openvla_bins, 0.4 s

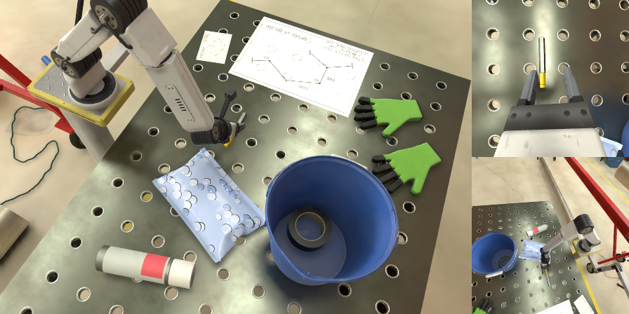R -6 -94 1062, 36 -20 91, 92 25 -31, 42. Camera 995, 1 -48 -88

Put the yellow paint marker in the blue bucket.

117 133 145 145 115 149 156
